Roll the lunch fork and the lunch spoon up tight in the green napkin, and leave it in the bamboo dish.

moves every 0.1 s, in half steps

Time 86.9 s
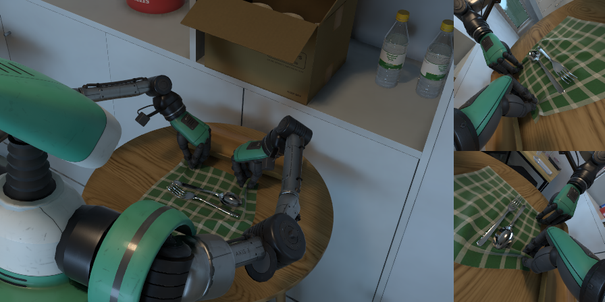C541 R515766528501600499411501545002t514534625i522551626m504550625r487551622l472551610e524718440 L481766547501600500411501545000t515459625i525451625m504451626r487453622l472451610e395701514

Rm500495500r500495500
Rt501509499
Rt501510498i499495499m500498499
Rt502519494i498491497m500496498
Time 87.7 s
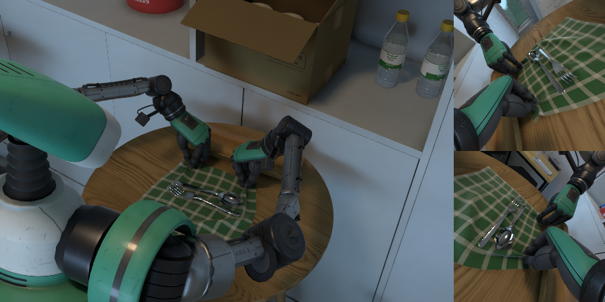C541 R515766528500600499411501545000t514538625i521548625m503548626r487547622l472549610e524719440 L481766547501600500411501545000t515459625i525451625m504451626r487453622l472451610e395701514

Rt504527489
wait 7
R501494499501500501500 L500492500
R501476496503502503500 L498474496499500501500
R497456489 L495456490499500501500
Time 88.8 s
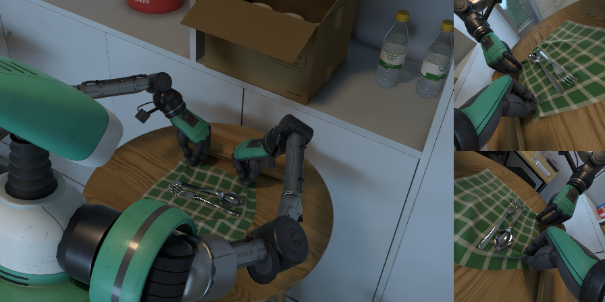C541 R515763528499600500411499546000t513538625i520548625m503548626r487547622l472549610e525719438 L481763546500600500411500545000t515459625i525451625m504451626r487453622l472451610e394700515

R491450478 L488448478
R485452470 L483450468
R482458464 L480458463
R480468460 L478468458e452476510
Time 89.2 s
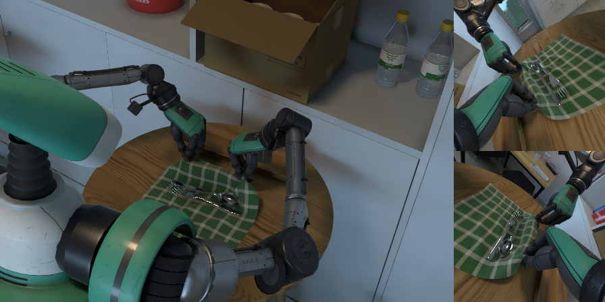C541 R512753521499600501411499546000t513538625i520548625m503548626r487547622l472549610e529719432 L478753539500600500411500545000t515459625i525451625m504451626r487453622l472451610e385695518

R480478457 L477478454
R478486456499498501500 L474486452
R476496456 L474494452
R477508457 L476508456
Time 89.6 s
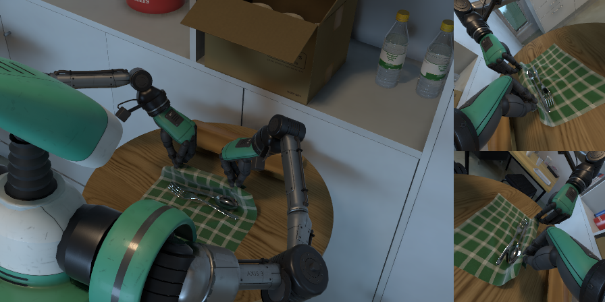C541 R507751512499600501411499545000t513538625i520548625m503548626r487547622l472549610e532721424 L472750529500600500411500545000t515459625i525451625m504451626r487453622l472451610e375692519

R483518462 L480518460
R486528471 L484530467
R488536478 L488536475e486508498
R492536488 L492536485e494508497
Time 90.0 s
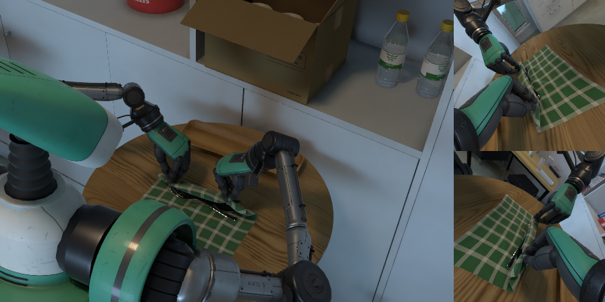C541 R504758506499600501411498545000t513538625i520548625m503548626r487547622l472549610e533724417 L469757523500600499411500545000t515459625i525451626m504451626r487453622l472451610e370694518

R497530492 L494528495
R505516494t504519493i500493497m501498498r500504500l499504500 L493516499t502482493i496508496m500503497r500496500l499496500
R512506492t503512497i501499500m501500499l500504500 L490506505t500490496i496503498m500501498l500497500
R517500491t502499499i501508500m501509499r500508500l500509500 L489500506t500503499i497494500m500493499r500492500l500492500
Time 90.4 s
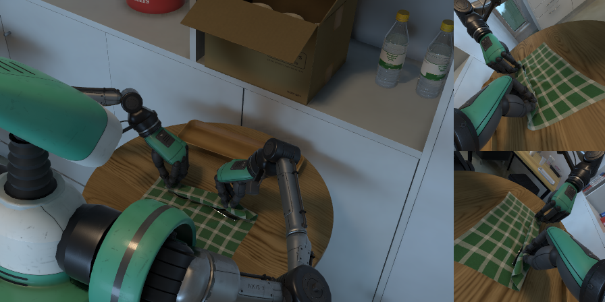C541 R505761505498600501411498545000t514540625i521552626m503552626r487550622l472552609e533725415 L468760523500600499411500545000t515458625i523447626m504448626r487450622l472448610e369695518

R518500489t501501500i500503500m501503500r500504500l500504500 L487500505t500501499i498499499m500498499r500496500l500496500
R518500489t501494499i499506498m501507499r500508500l500506500 L487500505t500508500i498495499m500493500r500493500l500494500
R515498492t500490500i499511499m500510500r500511500l500510500 L490496505t500512500i498489499m500490500r501492499l500490500
R508482497t500485500i500515500m500513500r500515500l499514500 L494482503t500516500i500485500m500487500r500487500l499486500
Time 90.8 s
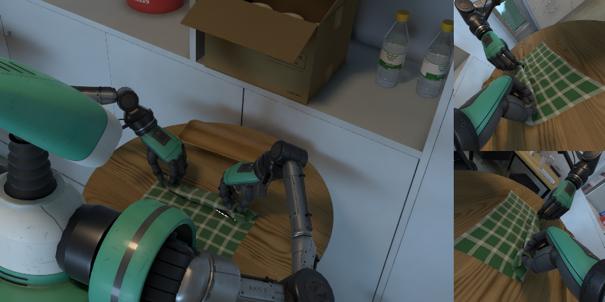C541 R509760503498600500411498545015t515533624i521562625m504562625r487562622l472563610e534724412 L465759524500600499411500545015t515468624i520438625m504438625r488440621l472437610e367695518

R504464498t500483500i500516500m500514500r500517500l501513500 L499464501t500517500i500484500m500484500r500484500l500487500
R500454497t500484500i500514500m500515500r501511500l500513500 L500456500t500515500i501485500m500485500r500483501l499484500
R497458494t500501500i500499500m499500500r500499500l501501500e511482502 L497458494t500499500i500501500m500499500r500498500l501498500
R488472475t500499500i500500501m500501500r500501500l500503500 L488470475t500501500i500500501m500499500r500498500l501497499e482480499
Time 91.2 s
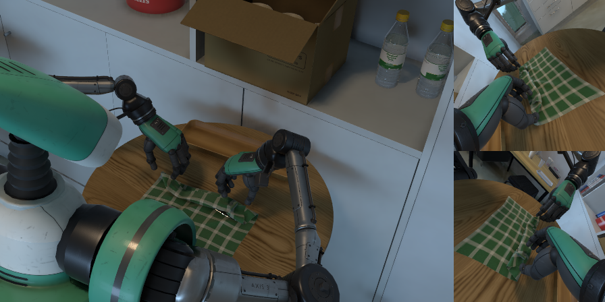C541 R509752502499600501411498545038t515521624i521573625m504573625r487572622l472574610e536722413 L465751523500600499411501545038t515479624i521427625m504427625r487426622l472425610e365692518

R477488449t500498500i500502500m500502500r500504500l501504500 L474488452t500502500i500498500m500498500r500498500l501497499e466484496
R466500422t500494500i500505500m500506500r500507500l500507500 L464500426t500505500m500495500r500495500e453490492
R458510407t500499500i500501500m500501500r500502500l500502499 L457510411t500502500i500498500m500499500r500498500l500499500e450496489
R456518403t500499500i500501500m500501500r500501500l500501499 L454516409t500501500i500499500m500499500r500499500l500499500e451498488
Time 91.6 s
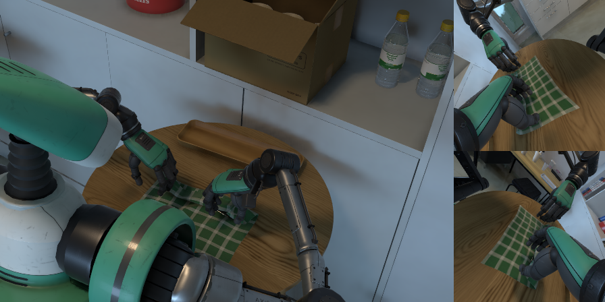C541 R502752487499600501411498545045t515517624i521577625m504577625r487578622l472579609e539719398 L458751509500600500411500545045t515483624i521423625m504423625r487423622l473421609e356690516

R459522408 L455522413e456502486
R466526428497500500500l500501500 L465526429e470506489
R475526450 L477526451e483506492
R486520474 L488520475
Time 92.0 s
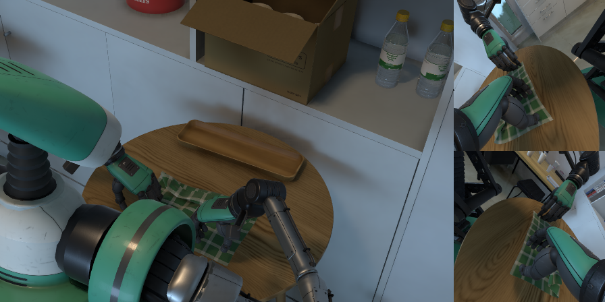C541 R494757471499600500411499546046t515517624i521577625m504578625r488578622l472580609e540712383 L450756493500600499411501545046t515483624i521423625m504422625r487422622l473420609e349691514

hold
hold
hold
R503512506 L503512506
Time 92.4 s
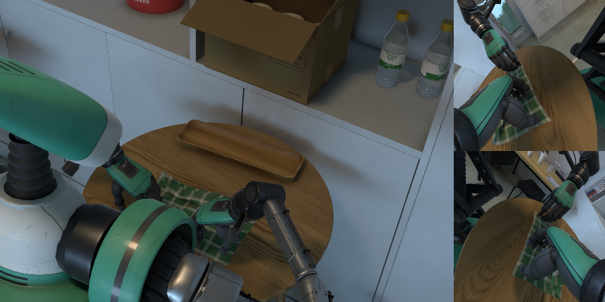C541 R494758471499600500411499546046t515517624i521577625m504578625r488578622l472580609e541712382 L450757493500600499411501545046t515483624i521423625m504422625r487422622l473420609e349691514

R506524511 L506524508
R506530514 L509530511501500501500
R505528515500500497500 L509528511
R503528508 L505528507
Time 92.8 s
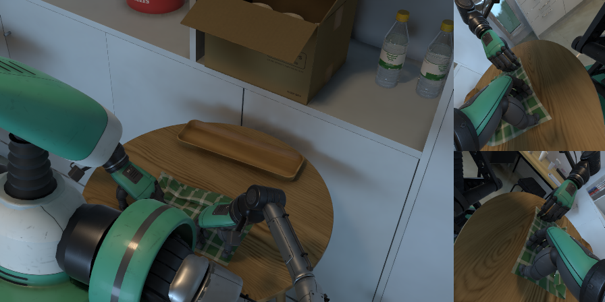C541 R496764473499600500411500545046t515517624i521577625m504578625r488578622l472580609e539716384 L452764495499600500411500545046t515483624i521423625m504422625r487422622l473420609e351693514

R500528503 L500528503
R500518500 L499518499
hold
hold
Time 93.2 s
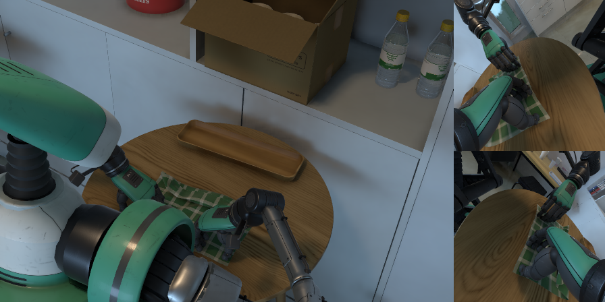C541 R496766474500600500411500545046t515516624i521577625m504577625r488578622l472580609e539717385 L452766495500600500411500545046t514484624i521423625m504423625r487422622l473420609e352695514

hold
L500506500t501500500
L500508500
R499508499t500505500i500495500m500495500r500495500l500494500 L501508499t501495500i500504500m500504500r500505500l500506500
R496508502 L504508498
R492510503t500511500i500490500m500491500r500490500l500494500 L508508497t501490500i500509500m500509500r500505500l500506500
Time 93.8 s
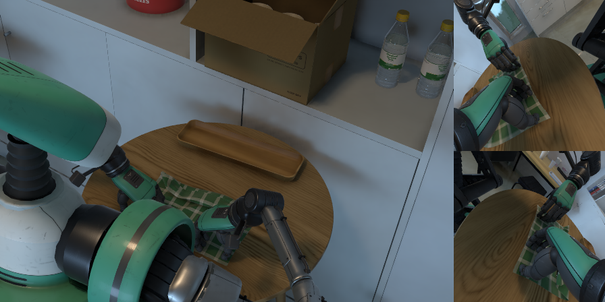C541 R495766474500600500411500545043t514517624i521575625m504574625r488574622l472575609e538718385 L452766495500600500411500545042t514483624i521425625m504425625r487426622l473425609e353695515

R490508505t501505500i500498500m500499500r500495500l500496500 L508508497t501495500i500501500m500501500r500504500
R490508505t502515497i500494498m500498499r500496500l500496500 L508508497t501486497i500506499m500502499r500504500l500504500
R490508505t503523494i500489497m500495498r500497500l500495500 L508508497t502478495i500510498m500504499r500505500l500504500
R490508505t503523494i500489498 L510506495t502478494i500510498m500506499
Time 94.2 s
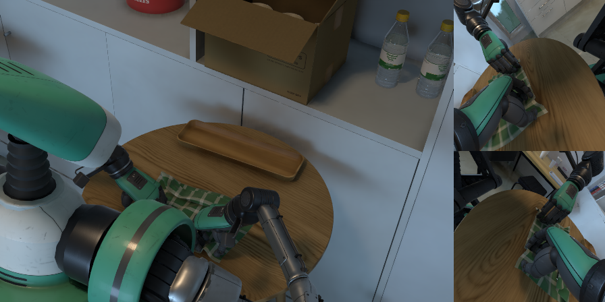C541 R493767475500600500411500545021t516531622i521566624m504569624r488567622l472570609e538719386 L454766494500600500411500545021t516468622i521433624m504431624r487432622l473430609e355696515

R492506506m500495499r500497500l500497500 L510506495i500508498m500505499r500503500l500503500
R494506503t500506499i500493499m500496500r500496500l500496500 L506506497t501493498i500507499m500505500r500504500l500505500
Rt500504499i500494499m500496500r500496500l500496500 L501506499i500506499r500504500
R501506499t500504499i500495499m500496500r500496500l500496500 Lt500497500m500503501r500504500l500504500
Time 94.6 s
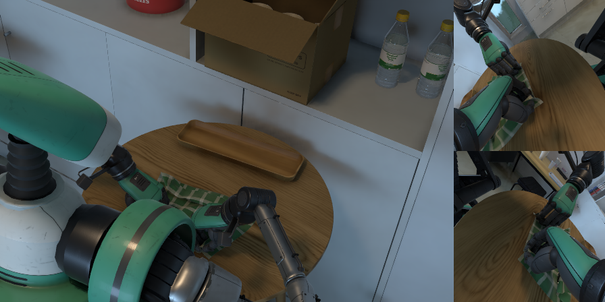C541 R491767476499600500411499545001t517545619i521559623m504562623r488563622l472565609e537720387 L456767493500600500411500545000t517455618i521441623m504438623r487436622l473435609e356696516

R503508500t500505499i500494499m500496500r500496500l501496500 L499508501t500496499i500506499m500503500r500504500l500504500
Lt500495499m500503500
Rt500506498i499493499m500497500r500497500l500497500 Li500507499r500503500l499503500
Rt500507497i499492498r500497500l500497500 Lt500494498m500503500r500503500l499503500
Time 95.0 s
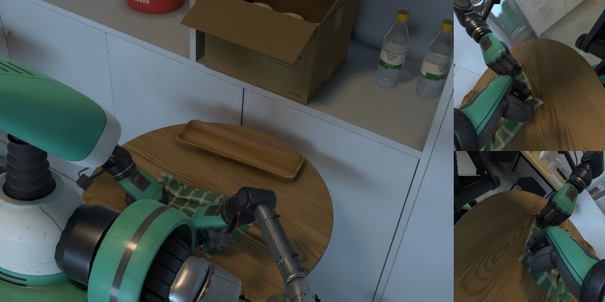C541 R491767476499600500411499545000t517545620i521558623m504558623r488559622l473561609e537720387 L456766493500600500411500545000t517455619i521442623m504441623r487441622l473439609e356696516

Rm500497500 Lt500493498i499508498
R504510498t500508497i500491497r500498500l500498500 Lt501492497m500503499r500502500l500502500
R504508498m500497499 L497508500t501491497i499509498m500503499r500502500l500502500
R503492500t501509497r500498500l500499500 L497490503
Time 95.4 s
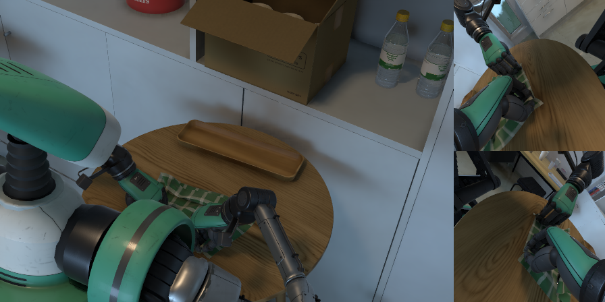C541 R491767476499600500411499545000t517545620i521558624m504556624r488556622l472558609e537720387 L456766493500600500411500545000t516455620i520442624m504443623r487444622l472442609e356696516

R504470501l500499500 L500470506r500502500
R507452510i499490497l500499500 L506450511t501490496i500511497m500503500r500502500l500502500
R509446517t501509497i499489497m501498500l500499500 L509446517t501489496i500511496
R512448528r500499500l500499500 L512448525m501504499r500502500l500502500
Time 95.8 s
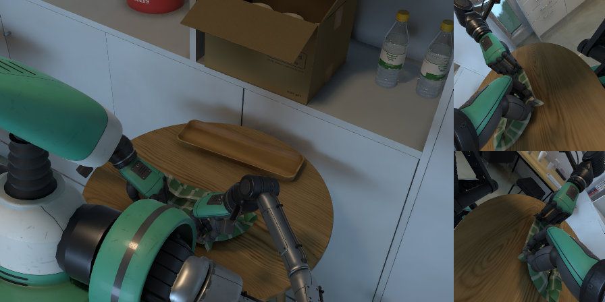C541 R493759478500600500411500546000t516546620i521558625m504555623r488554622l472557609e539719390 L457758495500600500411500545000t516455621i521442625m504445624r487446622l472444609e356693516

R517452535t501510496i500488496m500497499l500498500 L517454535t501488495i500512496l500502500
R522460542t501511495m500496499r500498500 L523460543m500504499r500502500
R523466549i499488496 L526464548e523486508
R526472554 L528472553t501488495i498513495l500501500e529488507
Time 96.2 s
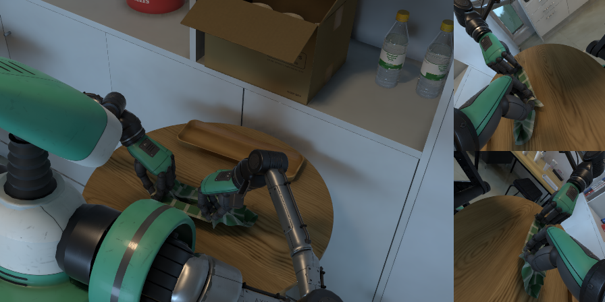C541 R497750487500600500411500545000t517546621i521558625m504554624r488553622l472555609e538720400 L462749504499600500411500545000t516455621i522442626m504446624r487448622l472446609e359690517

R531480558i499487496r500499500l500499500 L529480560r500501500e531496507
R531488561t501512495 L531490561t501487494m501504498l500501500e536502506
R531498561m500497499 L531498561e538506505
R531504561i499487495m500496498r500499500l500499500 L531504561e543508504
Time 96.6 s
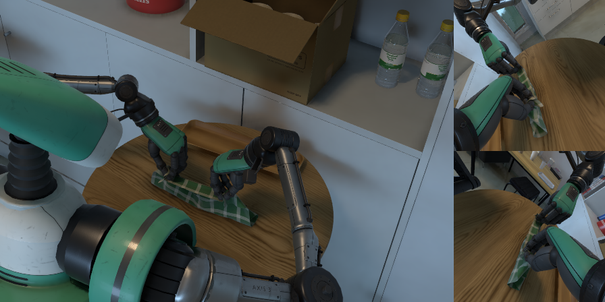C541 R504747500500600499411500545000t517545621i522557626m504554624r488552622l472554609e536721412 L468746517499600500411500545000t515454621i521442625m504446624r487449622l472447609e367690518

R531514558t501513494 L531516558e543512501
R531522555 L529522557e544514500
R528530553 L526530551e542518498
R523538546 L523538546e541522497
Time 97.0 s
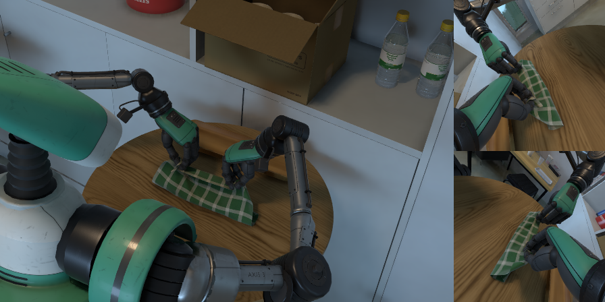C541 R510752512500600499411500545000t517545621i522557626m504554624r488551622l472553609e533720423 L474751530499600499411500545000t516454621i521442625m504446624r487449622l472447609e376693518

R520542540 L520544540e538524494
R517548532 L515548530e532524494
R512550522 L512550522e528524493
R508546512 L506544514
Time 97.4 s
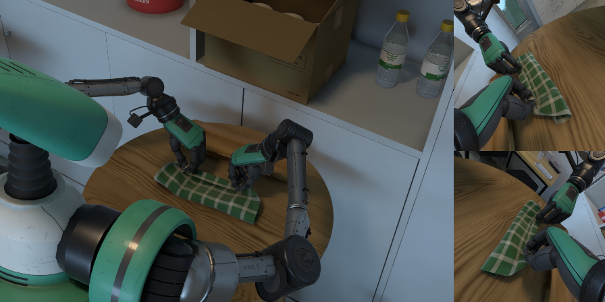C541 R514762519500600499411500545000t517545621i522557625m504554624r488551622l472553609e529722429 L478761537499600499411500545000t516454621i521442625m504446624r487449622l472447609e384698517

R506536505 L502536507
R506520500t500507497i499491496m500499499r500502500l500502500 L495520506t501493497i500510496m500501499r500497500l500498500
R511506494t499498501i499496499m500502501r500505500l500505500 L487508505t500502501i500504498m500498500r500495500l500495500
R517502491t498485503i499506500m500510501r500510500l500510500 L483500509t499515503i500494500m500490501r500489500l499489500
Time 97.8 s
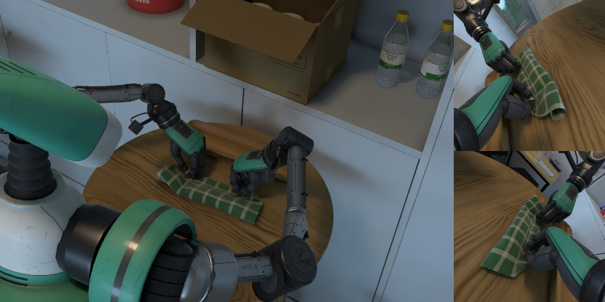C541 R515766519500600500411500545000t516545621i522558626m504555624r488553622l472555609e528723429 L477766538500600500411500545000t516455621i521441626m504445624r487446622l472445609e385701516

R517502491500500500500t499489503i499501500m500504501r500507500l500506500 L483500509500500500500t499512503i500499500m500496501r500494500l500494500
R517502491t499486502i500507499m500508500r500509500l500508500 L485500508t500514502i500493500m500492501r500491500l500492500
R517498491t500488501i500511499m500510500r500511500l501510500 L485498508t500513501i500489500m500490500r500491500l500490500
R511480494t500483500i499517498m500514500r500511500l500514500 L490480505t500516501i500482499m500485500r500486500l500488501
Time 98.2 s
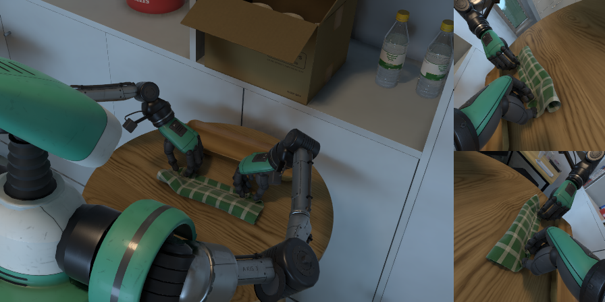C541 R518766517500600500411500545022t515530624i521567625m504565625r488565622l472566609e529722428 L474766540500600500411500545022t515471624i521433625m504434625r487435622l472433609e382701517

R504458498t500478499i499519499m500515500r500513500l499517500 L497458500t500520500i500481499m500482500r500484500l500486500
R500444500t500484499i500511500m500512500r500512500l500513500 L500444500t500513500i500490500m500488500l500487500
R499444499t500493500i501503501r500510500l501508500 L499446499t500506500m500495500r500492500e495470506
R499464499t500500501 L500464500t500501500r500497500
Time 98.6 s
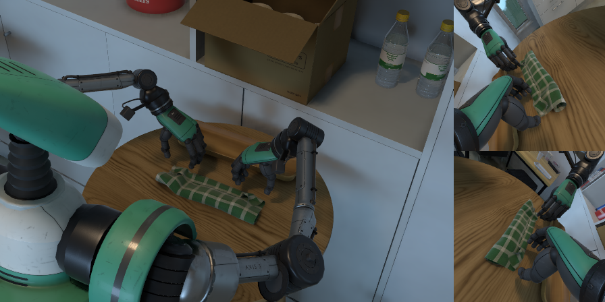C541 R519756517500600500411500545058t515509624i521584625m504581625r487581622l472584609e531719428 L473756540500600500411500545057t515489625i521417625m504417625r487419622l472416610e380696518

R500486500 Li500501500
hold
hold
R498496493500518500500t500502500i500498500m500499500r500498500l500498500 L496494496500482500500t500498500i500502500m500502500r500502500l500501500
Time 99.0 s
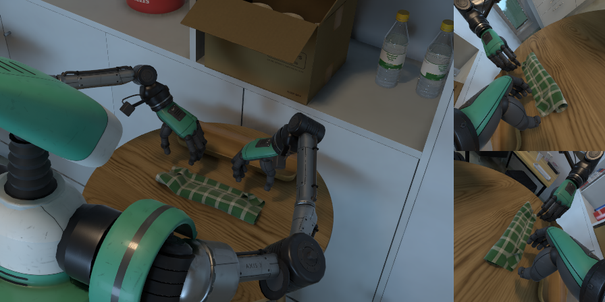C541 R519755517500600500411500545056t515511625i521583625m504582625r487583622l473585609e531719428 L474754540500600500411500545056t515489624i521418625m504418625r487418622l472415610e380695518

R497492486500538500500t500505500i500497500r500496500l500496500 L493492490500462500500t500495500i500503500m500501500r500505500l500505500
R499492477500554500500t500502500m500498500r500498500l500499500 L485492486500446500500t500498500i500502500m500502500r500502500l500501500
R497496473500562500500t500502500m500499500r500495500l500496500 L482496484501436501500t500496500i500505500m500505500r500505500l500504500
R497500473500566500500t501509499i500495500m500497500l500496500 L484500482501434501500t500496500i500505500e453458501
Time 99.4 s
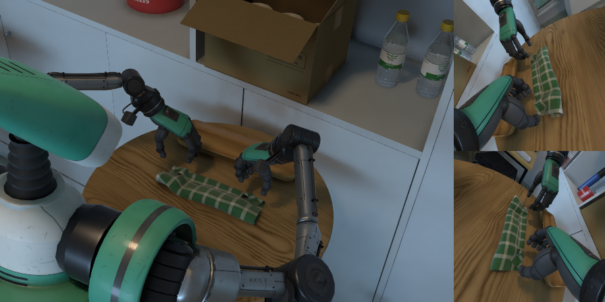C541 R519754513500600500433501574051t515514625i521580625m504580625r487579622l473582609e535722416 L471753538499600500400499510050t515485625i521421625m504421625r487421622l472419610e369691518

R496502472500568500500t500504500m500496500r500495500e518498430 L484502482500434500500t500496500i500505500m500505500r500506500e466456499
R499504472500568500500t500504500i500495500m500495500l500496500 L482504481499432499500t500496500i500505500m500505500r500505500l500503500
R496504472501568501500t499503500i500495500m500495500r500496500l500496500 L482502481500432500500t500496500i500505500m500505500r500506500l500504500
R496506472501568501500m500495500l500496500 L484504482500432500500t500496500i500505500m500505500
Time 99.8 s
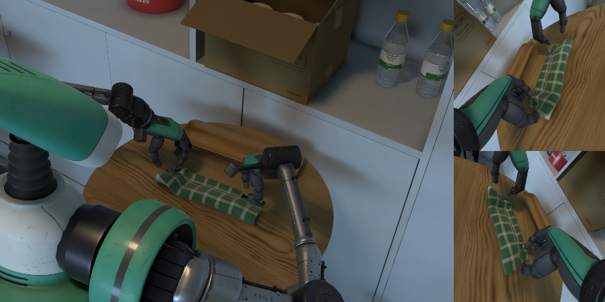C541 R519754508501600500472501596041t515520624i521574625m504576625r487574622l473577609e538721402 L468754534499600500406499467039t515481625i521427625m504427625r487428622l472423610e364684518

R497506473500568500500t500503500i500498500m500499500 L487506485500430500500t500495500l500504500
R498508476499568501500t501510498i500495499m500498499 L485508486500430500500t500495499l500504500
R498512476499566501500t500502500i500499500m500499500 L485510486501432501500t501488497i500506499m500504499
R498512482500554500500t500497500i500501500 L491510489501444501500t500498500i500501500m500501500e533508503
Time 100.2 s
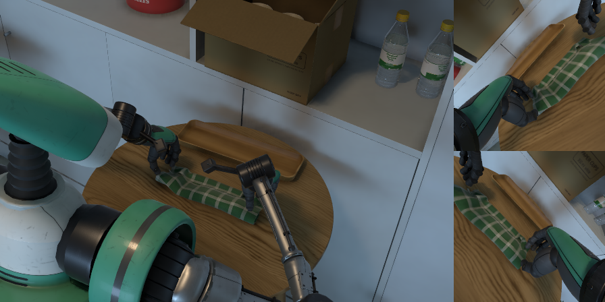C541 R518756502500600500527500596028t515527623i521569625m504572625r488572622l472574609e536724398 L464755530499600500438499421026t515473623i521432625m504432625r487431622l472428610e366687518

R500512489499540499500 L495510493500458500500t500503501i500499500e530504503
R500506494497524500500 L497506497500476500500
Lm500499500
hold
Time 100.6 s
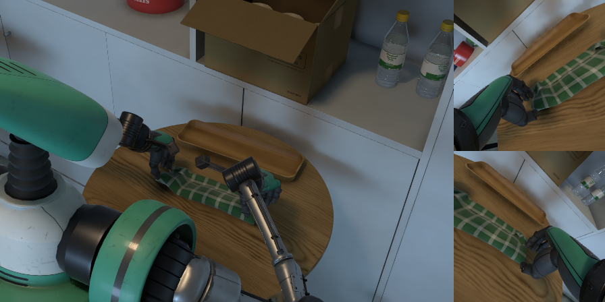C541 R518757500500600500546500589035t515522624i521571625m504572625r488572622l472574609e535727399 L463757530500600500455500411028t515475624i521432625m504432625r487431622l472428610e370688519

hold
R499512499 L499510499
R500522500 L499522499
R500526500 L499526499
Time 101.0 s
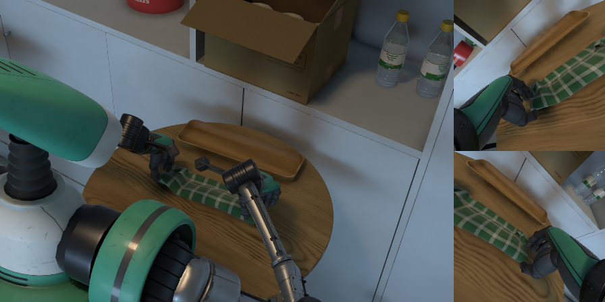C541 R518760500500600499546501589035t515522624i521571625m504572625r488572622l472574609e534727399 L463759529499600500455499411029t515475624i521431625m504431625r487431622l472428610e370689519

R500526500 L500524500
R499524499 L500524500
R499522499 L500522500
R500512500 L500514497
